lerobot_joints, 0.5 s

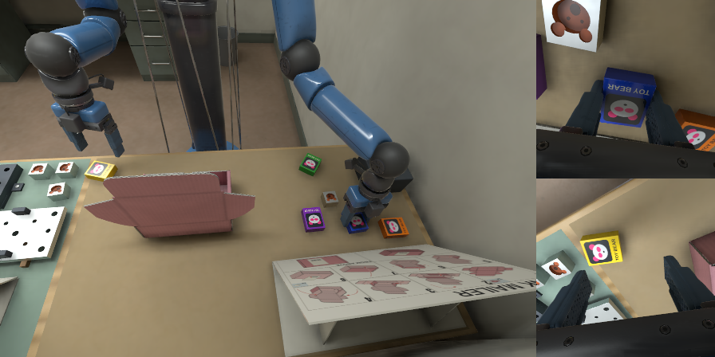R joints -1 -21 131 -2 -101 16, 330 -218 112, 16 -4 -99, 26 97 1, 86. L joints 27 20 69 3 -82 -23, 535 431 17, 14 1 -99, -7 100 0, 49. Torso joints 746. Base. Camera 790 111 623, -55 14 -83, 12 99 8
{"right_j1.pos": -1.5, "right_j2.pos": -21.1, "right_j3.pos": 131.2, "right_j4.pos": -2.3, "right_j5.pos": -101.1, "right_j6.pos": 15.7, "right_grip.pos": 91, "left_j1.pos": 26.7, "left_j2.pos": 20.1, "left_j3.pos": 68.6, "left_j4.pos": 3.1, "left_j5.pos": -81.5, "left_j6.pos": -22.9, "left_grip.pos": 52, "t1.pos": 746.0, "forward.pos": 0.0, "left.pos": 0.0, "turn_left.pos": 0.0}

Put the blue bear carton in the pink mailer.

{"right_j1.pos": 7.6, "right_j2.pos": -23.2, "right_j3.pos": 128.6, "right_j4.pos": -1.2, "right_j5.pos": -97.3, "right_j6.pos": 10.2, "right_grip.pos": 91, "left_j1.pos": 26.7, "left_j2.pos": 20.0, "left_j3.pos": 68.7, "left_j4.pos": 3.0, "left_j5.pos": -81.5, "left_j6.pos": -22.9, "left_grip.pos": 51, "t1.pos": 746.0, "forward.pos": 0.1, "left.pos": 0.1, "turn_left.pos": 0.0}
